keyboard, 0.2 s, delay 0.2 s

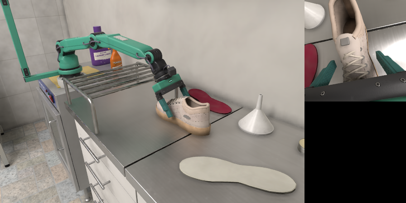R 85 373 733, 42 83 -37, -76 10 -64, 99. Camera 426, -2 42 91, 100 5 0

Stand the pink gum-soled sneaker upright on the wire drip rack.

> f1 x21
